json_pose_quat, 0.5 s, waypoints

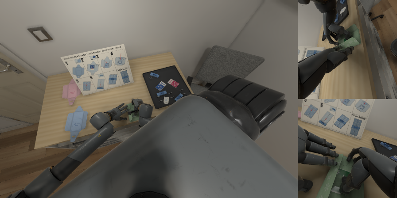R 405 -132 865, 13 31 -94, 88 -47 -4, 33, tips 17 12 111, 27 80 112, 6 44 75, -13 40 66. L 419 14 884, 25 23 -94, -20 96 18, 48, tips 71 -87 87, 34 -146 92, 6 -157 97, -22 -148 92. Base. Camera 98 -38 1616, 36 -28 -89, -61 -79 0
{"right": {"position": [0.405, -0.132, 0.865], "rotation": [0.104, -0.847, -0.502, -0.136], "gripper": 0.033, "thumb": [0.017, 0.012, 0.111], "index": [0.027, 0.080, 0.112], "middle": [0.006, 0.044, 0.075], "ring": [-0.013, 0.040, 0.066]}, "left": {"position": [0.419, 0.014, 0.884], "rotation": [0.138, -0.086, 0.981, 0.106], "gripper": 0.048, "thumb": [0.071, -0.087, 0.087], "index": [0.034, -0.146, 0.092], "middle": [0.006, -0.157, 0.097], "ring": [-0.022, -0.148, 0.092]}, "base": [0.000, 0.000, 0.000]}

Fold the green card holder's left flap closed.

{"right": {"position": [0.405, -0.133, 0.861], "rotation": [0.108, -0.848, -0.503, -0.131], "gripper": 0.035, "thumb": [0.018, 0.011, 0.111], "index": [0.027, 0.083, 0.114]}, "left": {"position": [0.443, -0.008, 0.874], "rotation": [0.140, -0.073, 0.978, 0.136], "gripper": 0.047, "ring": [-0.023, -0.148, 0.093]}}
